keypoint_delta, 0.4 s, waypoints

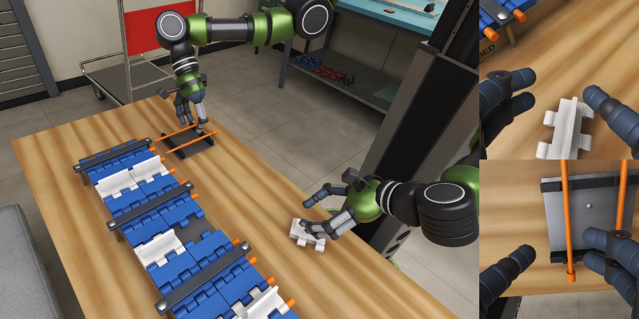R -98 481 659, 0 100 0, -64 0 77, 39, tips 0 -29 145, 12 28 147, -12 28 147. L 175 480 366, -75 65 13, 18 2 98, 40, tips 0 29 145, 12 -28 146, -12 -28 147. Base. Camera 581, 4 68 74, 100 -7 0

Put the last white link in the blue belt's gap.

R500500501502500494497500502t500500500i500501500m500501500 L533519494512498519499500531t500500500i500500500m500499500 B500500500
